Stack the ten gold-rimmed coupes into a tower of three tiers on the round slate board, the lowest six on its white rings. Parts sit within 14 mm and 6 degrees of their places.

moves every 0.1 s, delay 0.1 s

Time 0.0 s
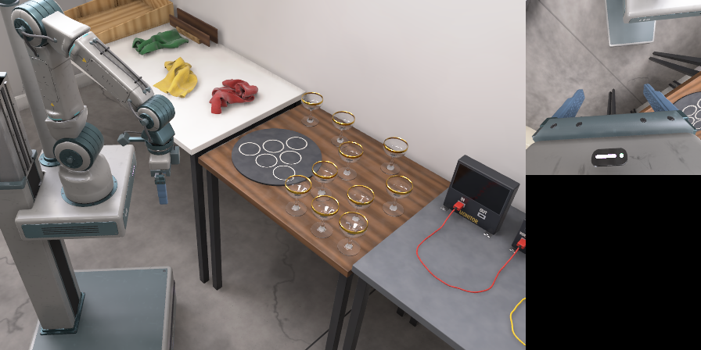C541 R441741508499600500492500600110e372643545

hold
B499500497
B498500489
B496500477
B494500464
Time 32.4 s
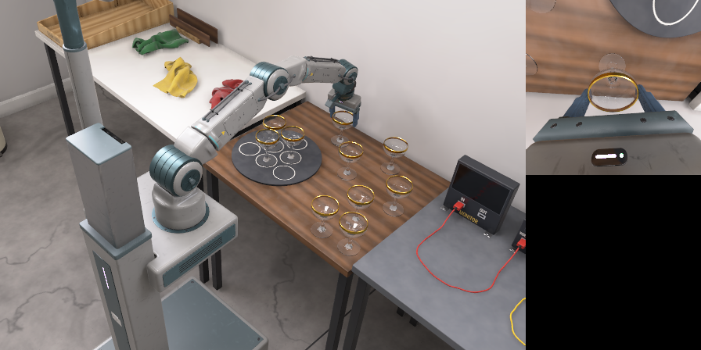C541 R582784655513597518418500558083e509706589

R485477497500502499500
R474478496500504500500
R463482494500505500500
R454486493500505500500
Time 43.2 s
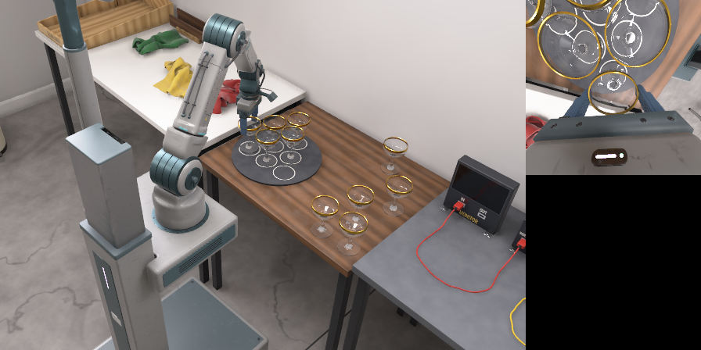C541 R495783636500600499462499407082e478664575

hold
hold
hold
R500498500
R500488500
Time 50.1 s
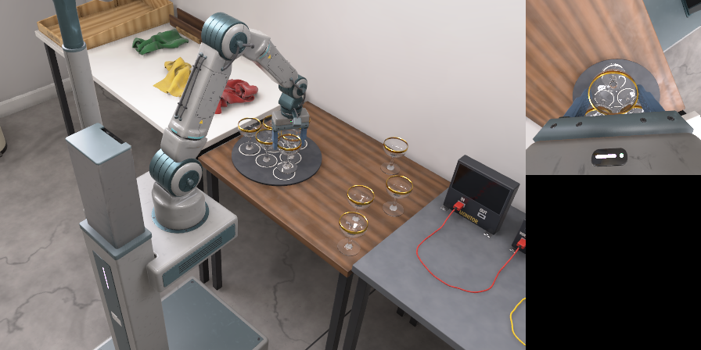C541 R528774600500600499403499474082e481655555

R498513506e503505511
R499508501500499500500e501504508
R500504500
hold
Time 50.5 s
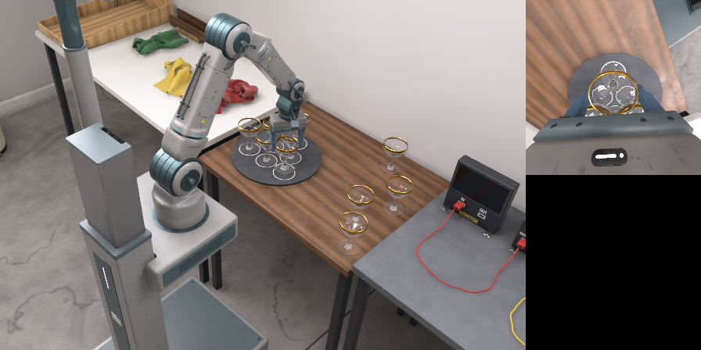C541 R527778602500600499404500472082e482657560

hold
hold
R499504501
R499509503
R499512503
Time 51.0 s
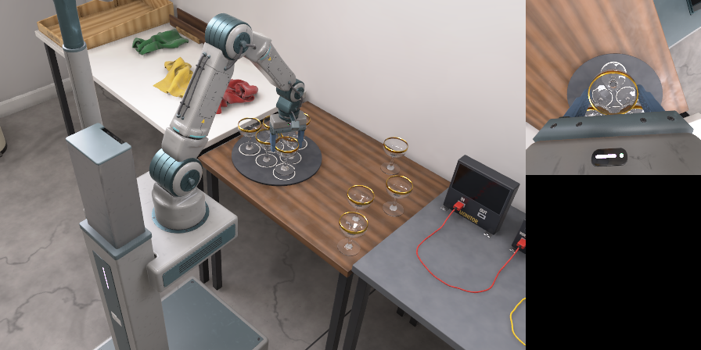C541 R527779602500600499404500472082e483658560

R500510502
R500506500
R500504500500500500527
hold
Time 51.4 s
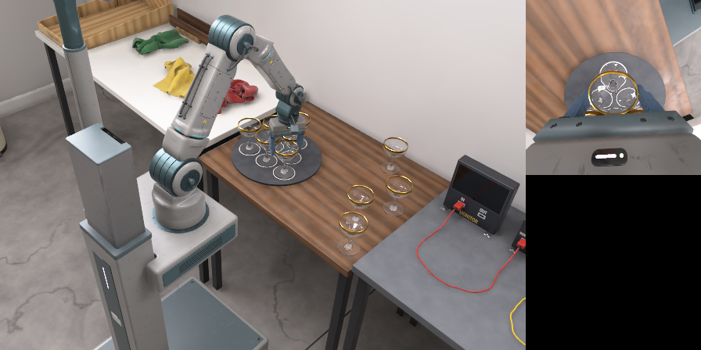C541 R527783603500600499404500472082e485659562

hold
hold
R500498500
R500491500
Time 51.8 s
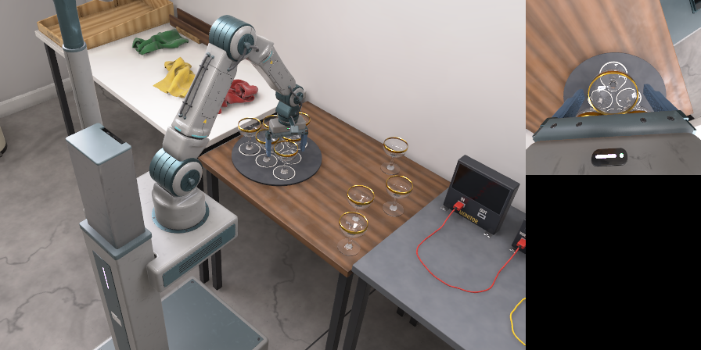C541 R527784603500600499404500472109e485660563

R500484499500501500500
R503479494500504500500
R507480487500507500500
R515484478500511500500
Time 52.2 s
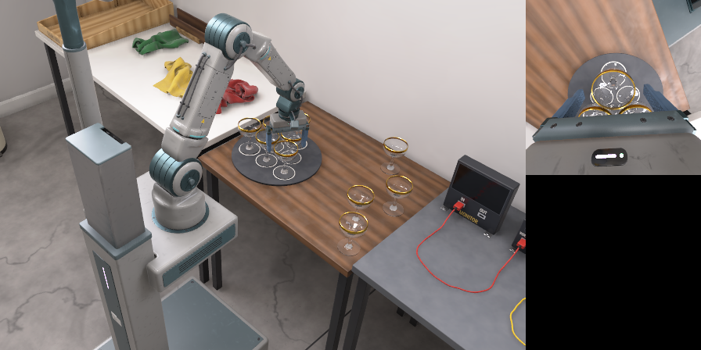C541 R527777602500600499403500476109e482657560

R522490469500515500500
R530494464500517500500
R535496462500517500500
R539496462500517500500
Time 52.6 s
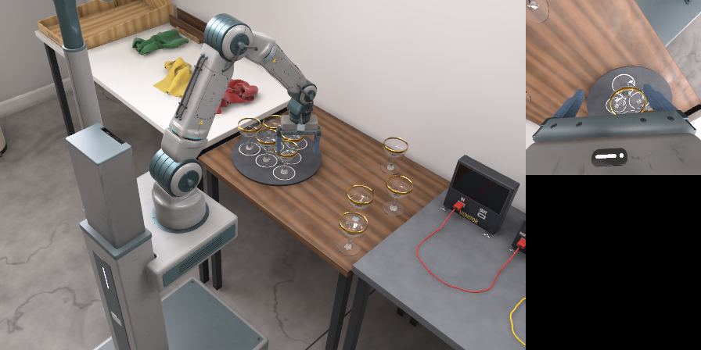C541 R537773590500600500400500496109e483655554

R542497463500517500500
R546496463500517500500
R547497463499517500500
R548496463499517500500
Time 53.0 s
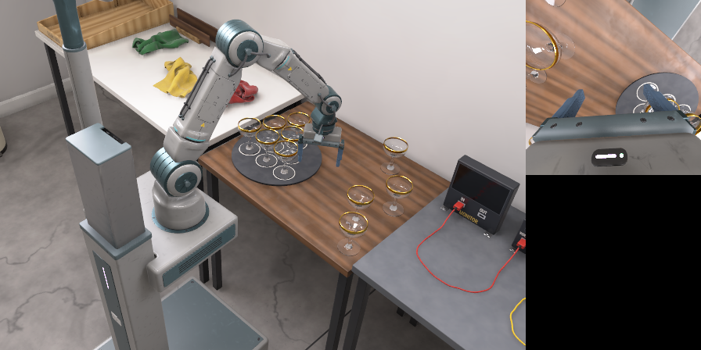C541 R554772574499600500402499520109e490657550

R547497462500517500500
R545496461500516499500
R542497462500516499500
R535502468500517500500
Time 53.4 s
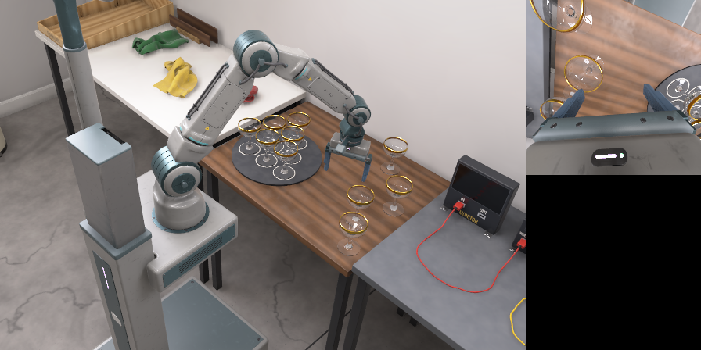C541 R572770559500600499409500542109e500662547

R528510474500517500500
R517515483500514500500
R507515492500510499500
R502510498
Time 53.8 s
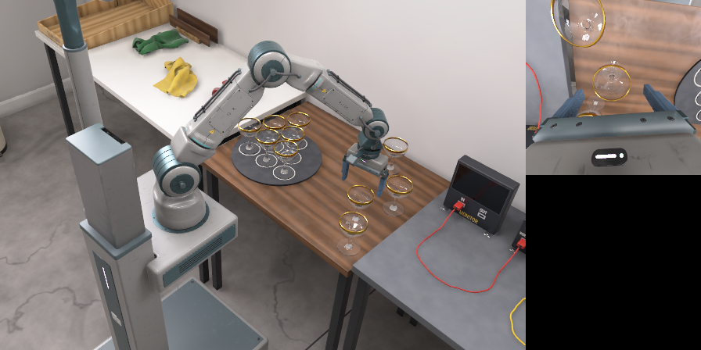C541 R582774550499600500420499560109e508668546

R500506500
R500502501500500500500
hold
hold
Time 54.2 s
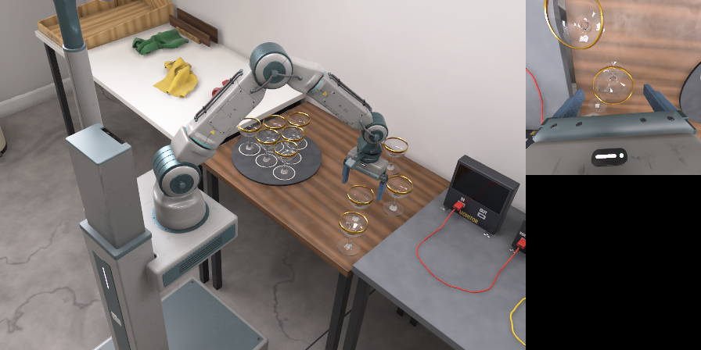C541 R582776550500600500422500562109e510669546

hold
R500507500
R500514500
R500519500
R500518500
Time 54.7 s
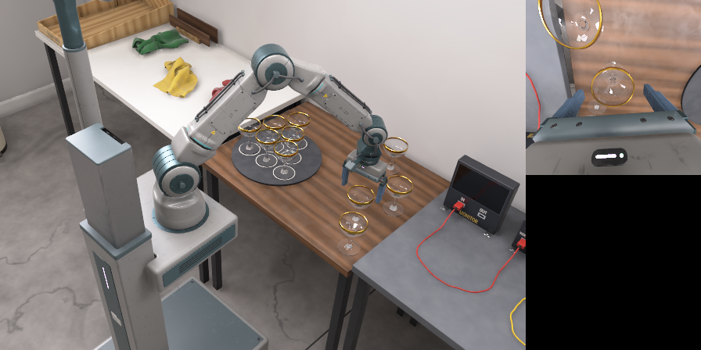C541 R582780550500600500422500562109e511670546

R499514500
R500510500
R500505500
hold
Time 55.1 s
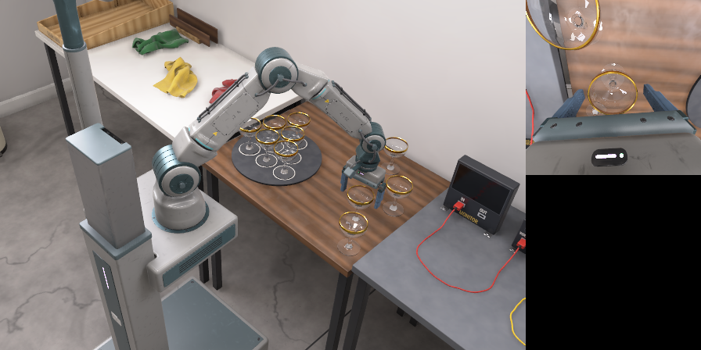C541 R582785550499600500422500562109e513673547

hold
R500499500500500500460
R500500500500500500460
R500500500500500500460
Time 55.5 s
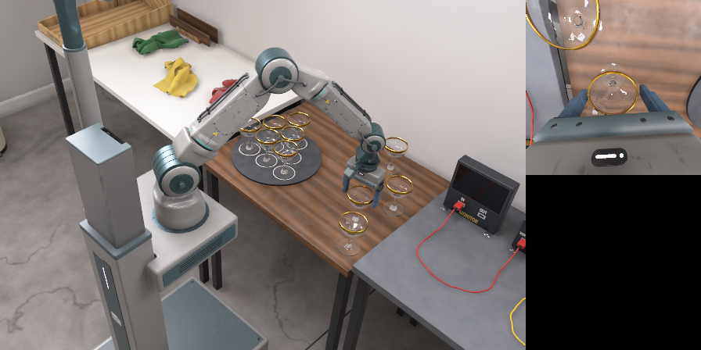C541 R582785550500600500422500562083e513673547

R500500500500500500490
R500494500500500500490
R500482500500500500490e492493502
R498476502
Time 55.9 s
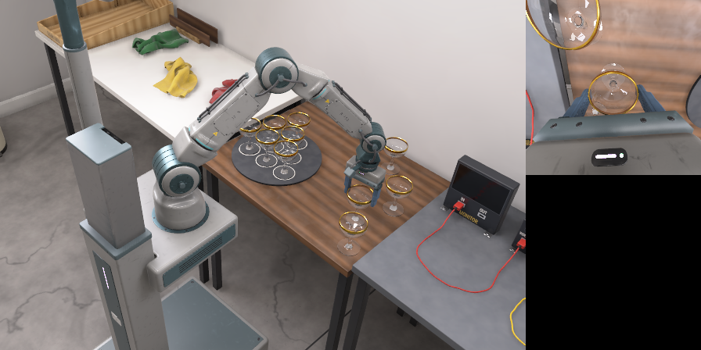C541 R583784550499600500422500562084e513673547

R494481507
R486487515
R477487525
R469484535
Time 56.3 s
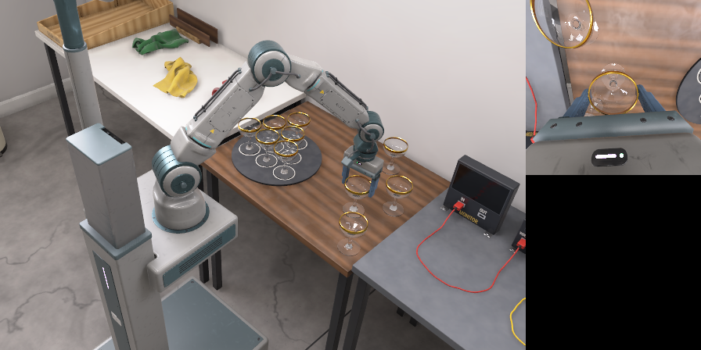C541 R579777554499600500422500562084e508669548

R464482540
R464480542
R466476543
R470472545
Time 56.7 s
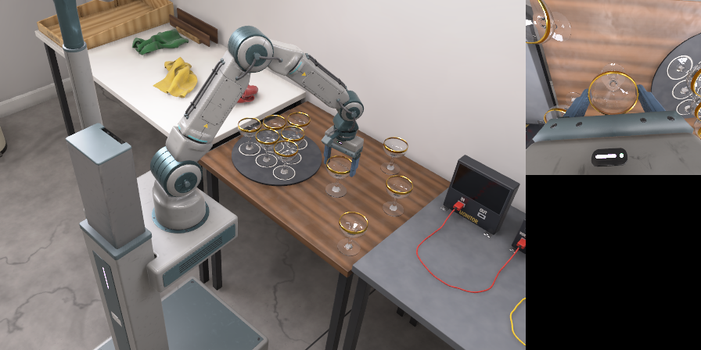C541 R565770570500600499422500562084e496662552

R474469546
R476466544
R475464542
R470466540
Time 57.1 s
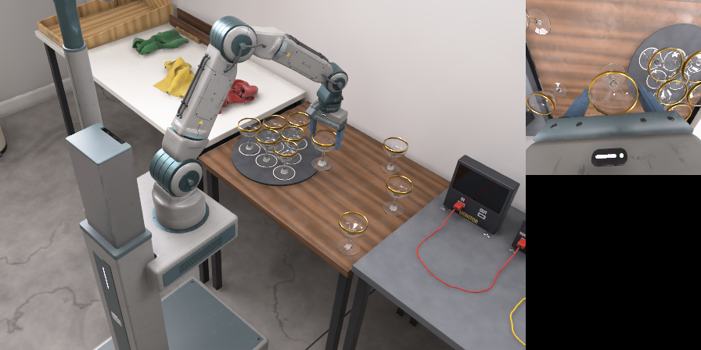C541 R554757588500600499422500563084e486657555

R465470539
R460478539
R456487539
R455494539
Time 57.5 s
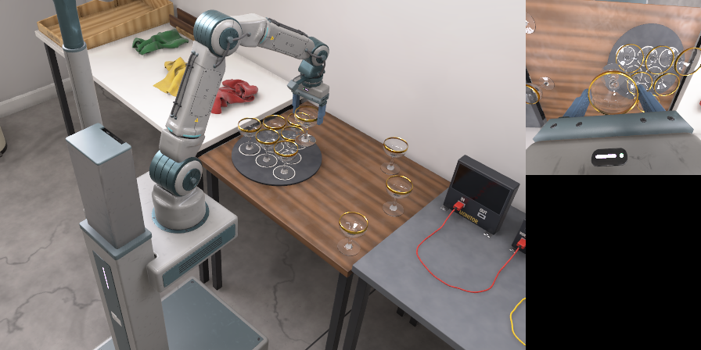C541 R540746603500600499422501563084e476653556

R454496540500499501500
R455496540
R455496541
R459500538
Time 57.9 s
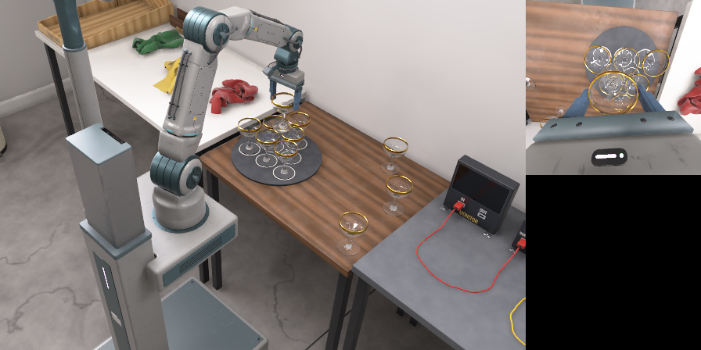C541 R522744620500600499422500562084e469652558

R466507534
R476512525
R486515514
R493512504
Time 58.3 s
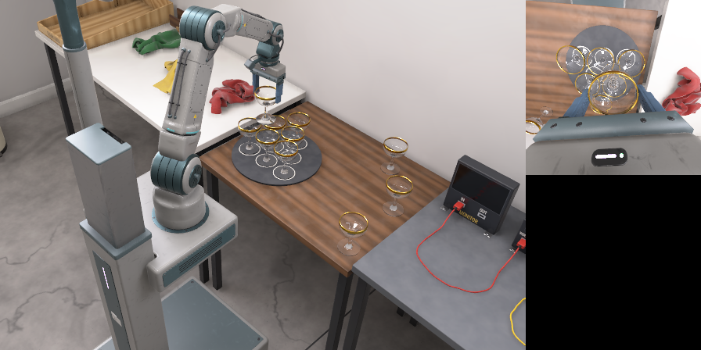C541 R509748632500600499421501562084e466654564

R498508500
R500503500
hold
hold
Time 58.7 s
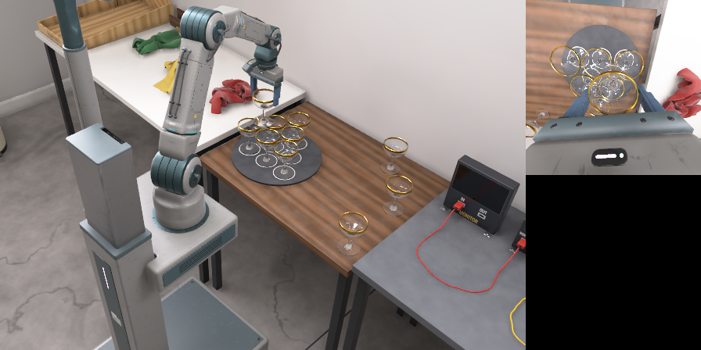C541 R508751633500600499422500562084e466655566

hold
R500505500
R500510500
R500512500
R501509500
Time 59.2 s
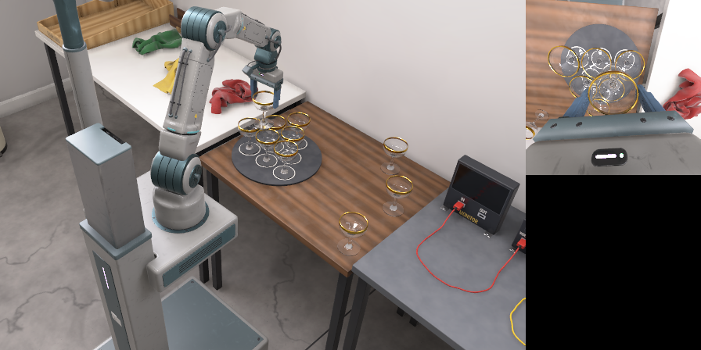C541 R508753633500600499421500562084e466655566

R500506499
R500504500500500500526
R500502500
hold
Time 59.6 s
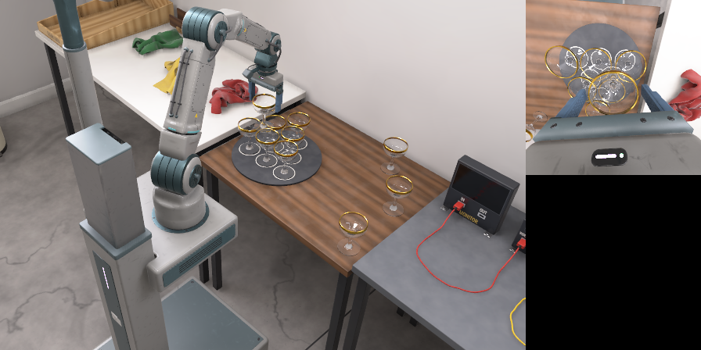C541 R508756633500600499421500562110e467656567

hold
R500498499
R500487500
R503474500
R513463500501501499500
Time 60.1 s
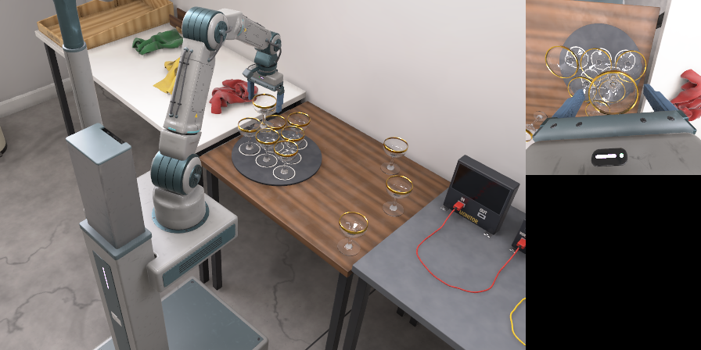C541 R508754633500600499421500562110e467656567

R525459499502501498500e499496493
R540463500503502497500
R550471500504503497500
R558481500504503497500
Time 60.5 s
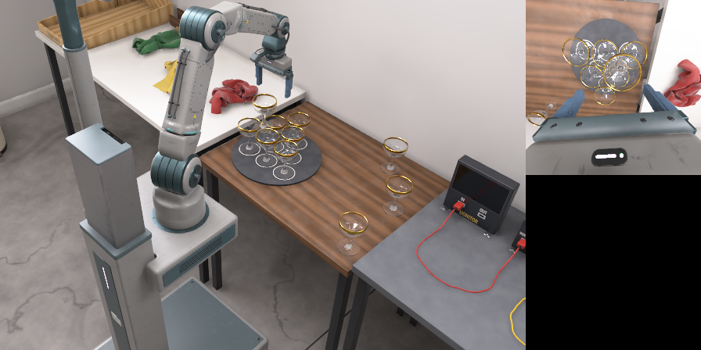C541 R517739633502600502422501563110e467654564

R561488499504503497500
R561494499504503496500
R562499499504503496500
R562504498504503496500
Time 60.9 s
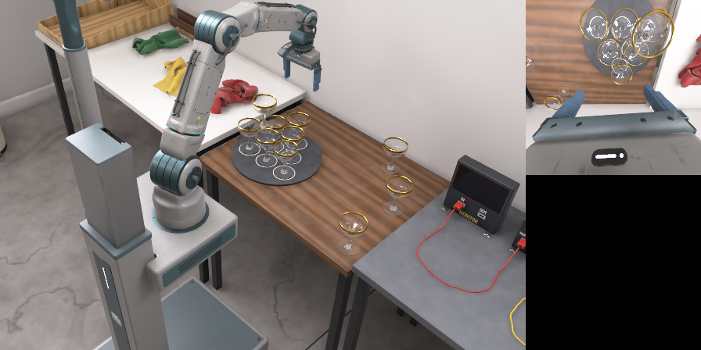C541 R541733632506600507425500566110e476658567

R562507498504503495500
R561510496505503495500
R560512495505503496500
R559514493504503496500
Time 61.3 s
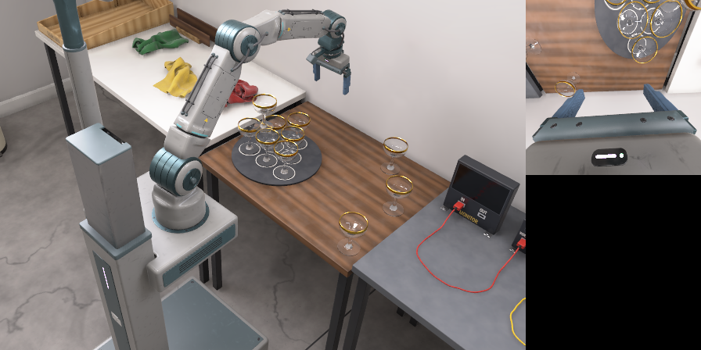C541 R566735632513598512428501569110e490667571

R559515493504503495500
R558517492504503495500
R558518490504504496500
R557522489504504496500
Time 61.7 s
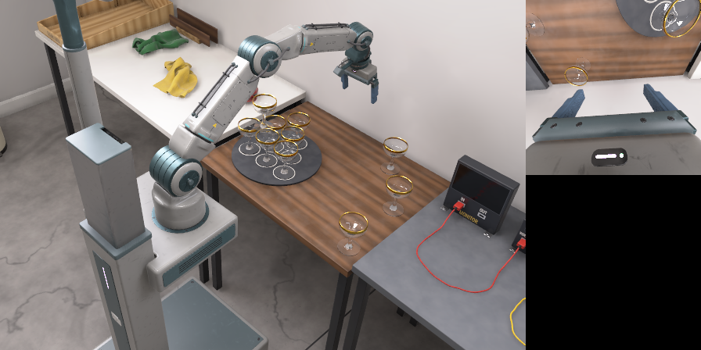C541 R590742629519597517431501572110e504679572

R554525487504503495500
R548532484504503495500
R543537482504503495500
R536544481504503495500
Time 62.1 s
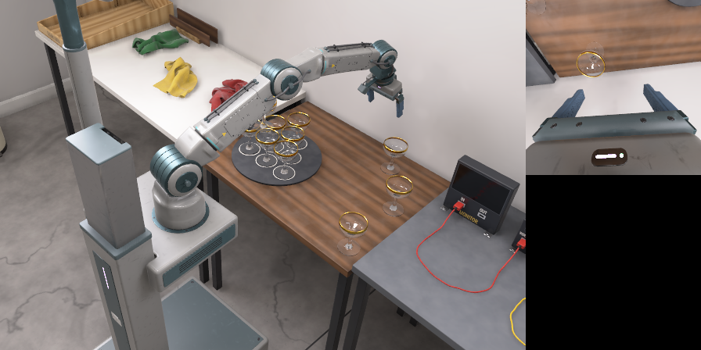C541 R611752623525595521434501575110e519695571

R529547482504503495500
R517544487503503496500
R508537493502502497500
R502522499
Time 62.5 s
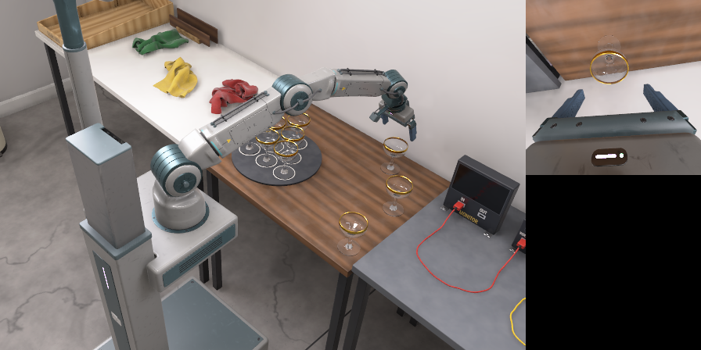C541 R623770616531592524438501578110e525704567

R500511500
hold
hold
hold
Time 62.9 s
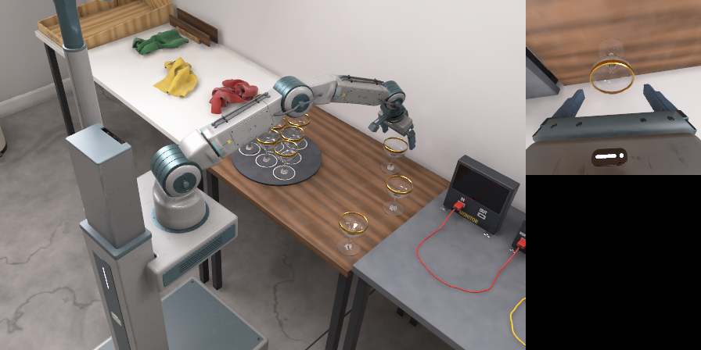C541 R624776616532591525438501578110e526705567

hold
R500507500
R500514500
R499519499
R500517499
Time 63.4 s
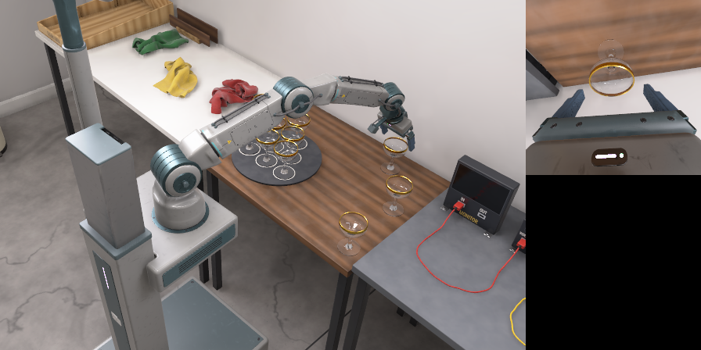C541 R624779616532591525438501578110e526706568

R500514500
R500510500
R500505500
hold
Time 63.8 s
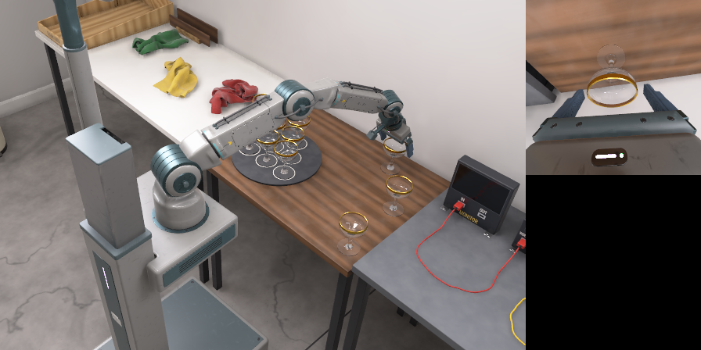C541 R624785616532591525438501578110e527708568

hold
R500500500500500500460
R500499500500500500460
R500499500500500500460
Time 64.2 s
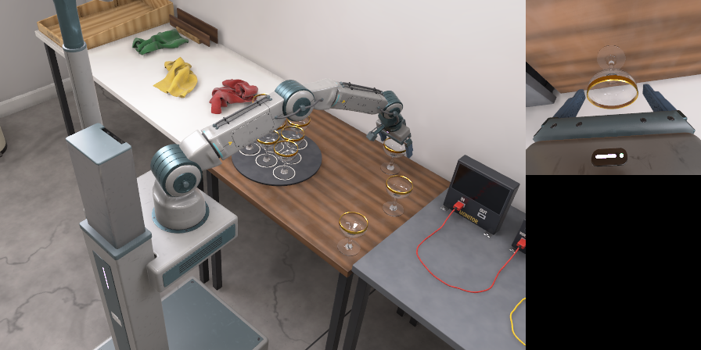C541 R624785616532591525438501578092e527708568

R500500500500500500490
R500498500500500500490
R500491500500500500490
R498483500
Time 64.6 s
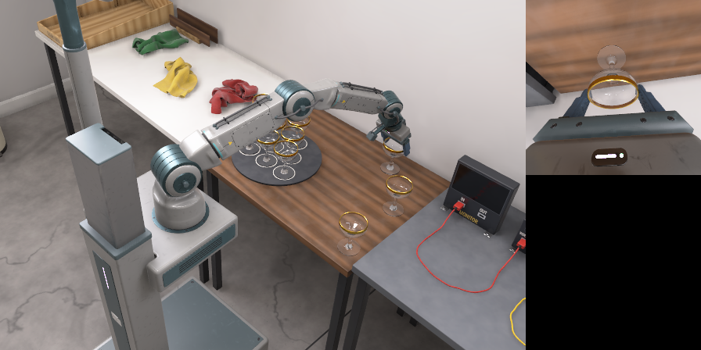C541 R624785616532591525438501578083e527709568

R493478502
R486478504
R476480507500499500500
R467481508500498500500
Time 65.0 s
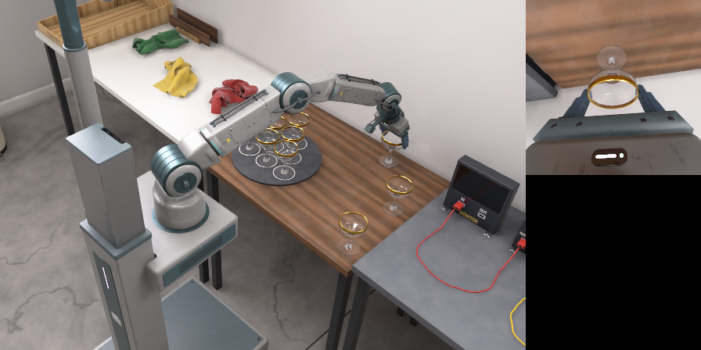C541 R620777617532591525438501578083e524702568

R459481510
R454481512500498500500
R451481512e464461506
R450480512500498500500
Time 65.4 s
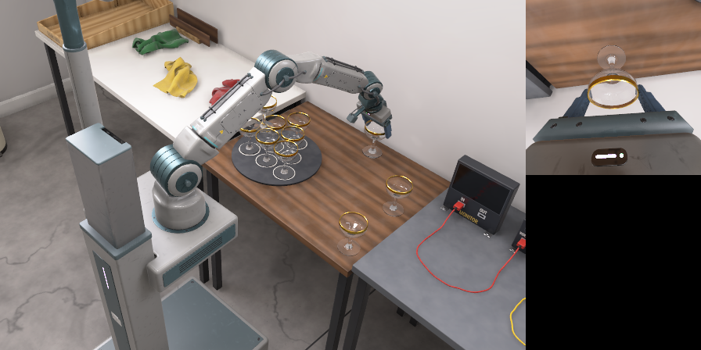C541 R603770621532591526436501577083e513686569

R450479512
R450479511499498501500
R449478510
R448477510500498500500
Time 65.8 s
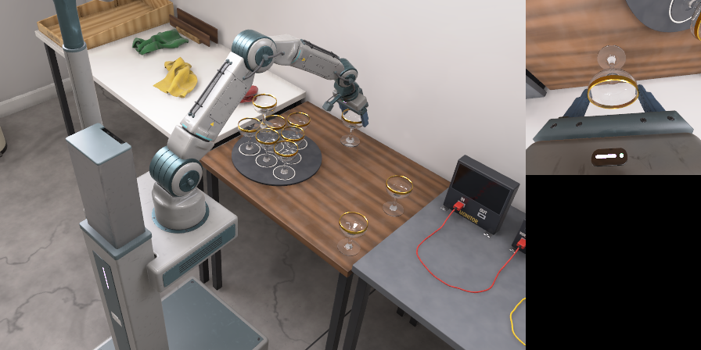C541 R583762626531591526434501575083e498672570

R447476510
R446476510500498500500
R446475513
R446476515500498501500
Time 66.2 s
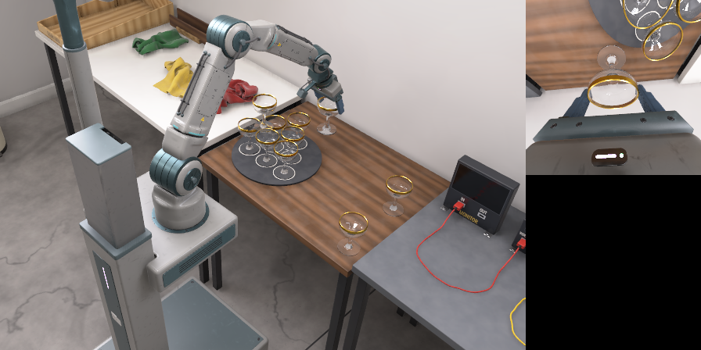C541 R562752630531591527433501574083e483661567

R447479516500498501500
R449484516500498500500
R455494515500498500500
R463504513
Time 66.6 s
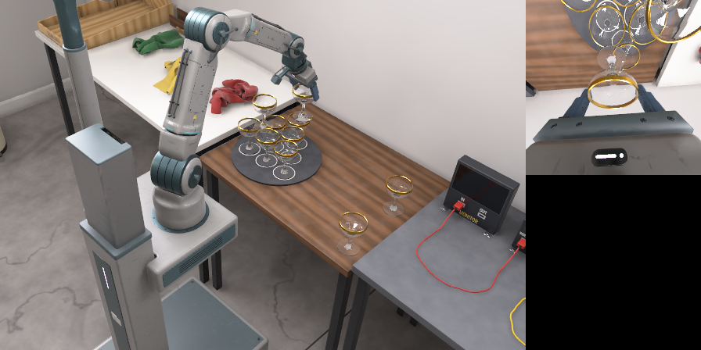C541 R541745636530591528431501572083e469654563

R478513508
R490514504500499500500
R498511501
R500506500
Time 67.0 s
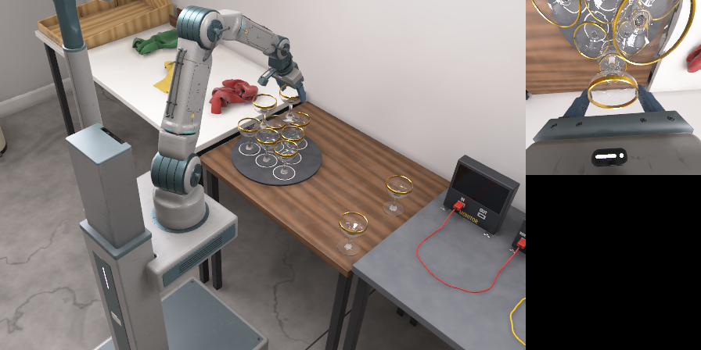C541 R533749639530591528430501571083e465654564

hold
hold
hold
R499505499
R498510499
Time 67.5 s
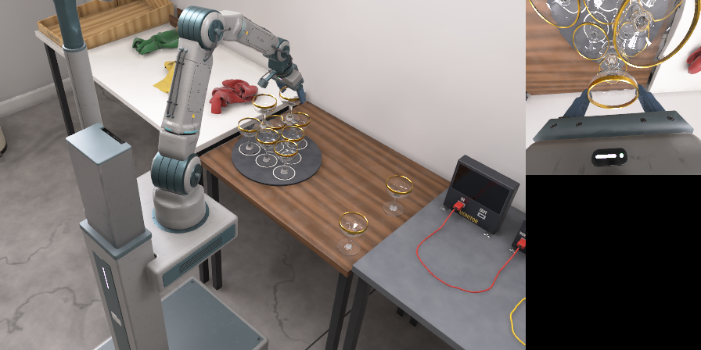C541 R533750639530591529430501571083e465654565

R497512499
R498510500
R499506500
R500504500500500500527
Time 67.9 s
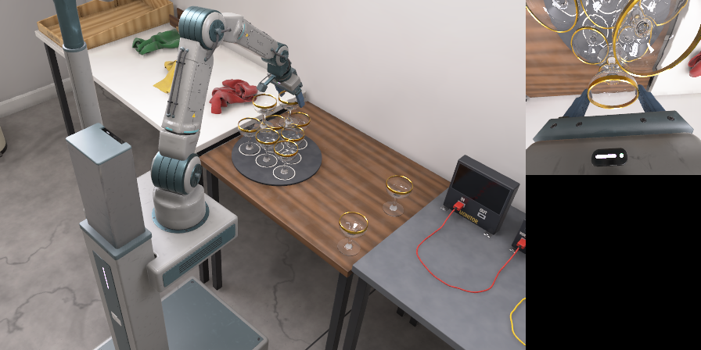C541 R532755639530591528430501571083e465655566

hold
hold
hold
R500498500
R500489500
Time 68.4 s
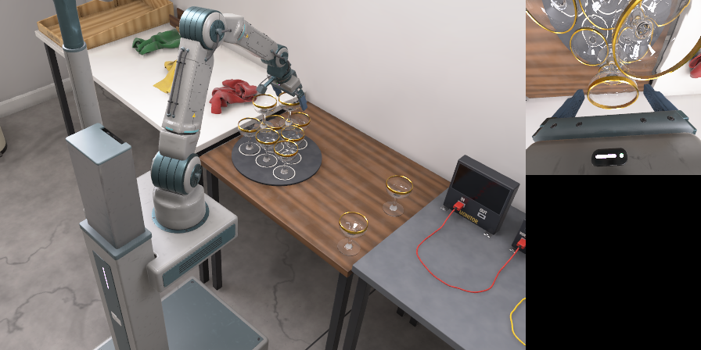C541 R532756639530591529430501571110e466655567

R502478500
R509471497500499501500
R518472494498499502500
R529478487497499503500
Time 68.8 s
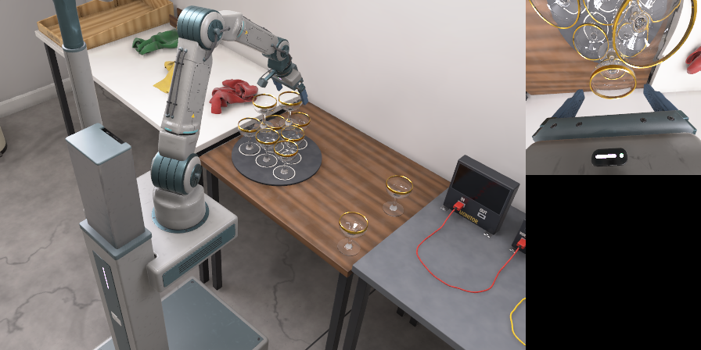C541 R533749639529591529429501571110e465654564

R536485481496498503500
R542495472496498504500
R544504466496498504500
R543513462496498504500
